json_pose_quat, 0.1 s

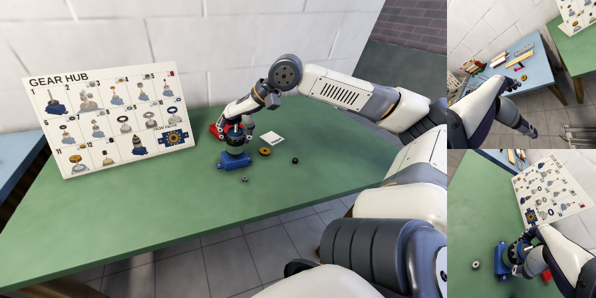R 454 -333 960, 0 0 -100, 77 64 0, 52, tips 15 14 124, 24 80 125, 6 81 126, -10 40 64, -22 39 59. L 376 500 1089, 0 0 -100, -100 0 0, 96, tips 15 12 123, 21 -106 124, 4 -106 125, -13 -107 122, -28 -104 102. Base. Head -36 41. Camera 119 -49 1292, 62 -44 -65, -58 -81 0
{"right": {"position": [0.454, -0.333, 0.960], "rotation": [0.002, 0.425, 0.905, -0.001], "gripper": 0.052, "thumb": [0.015, 0.014, 0.124], "index": [0.024, 0.080, 0.125], "middle": [0.006, 0.081, 0.126], "ring": [-0.010, 0.040, 0.064], "little": [-0.022, 0.039, 0.059]}, "left": {"position": [0.376, 0.500, 1.089], "rotation": [0.000, 0.707, -0.707, 0.000], "gripper": 0.096, "thumb": [0.015, 0.012, 0.123], "index": [0.021, -0.106, 0.124], "middle": [0.004, -0.106, 0.125], "ring": [-0.013, -0.107, 0.122], "little": [-0.028, -0.104, 0.102]}, "base": [0.000, 0.000, 0.000], "head": [-0.620, 0.711]}

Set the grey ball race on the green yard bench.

{"right": {"gripper": 0.036, "thumb": [0.017, 0.042, 0.118], "index": [0.023, 0.065, 0.123], "middle": [0.006, 0.067, 0.122], "ring": [-0.010, 0.040, 0.061], "little": [-0.021, 0.040, 0.056]}, "left": {"position": [0.376, 0.499, 1.090]}}
